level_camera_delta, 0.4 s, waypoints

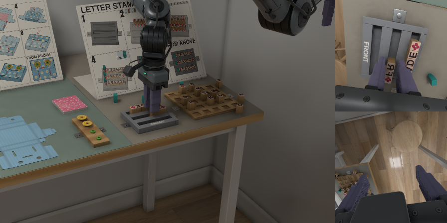R 494 477 1453, 0 100 0, 51 0 -86, 94. L -11 746 1462, 0 100 0, -50 0 87, 24. Base. Camera 794, 2 46 89, 100 -5 0

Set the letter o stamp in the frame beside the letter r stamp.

R500500500 L542483512500524500500 B500500500
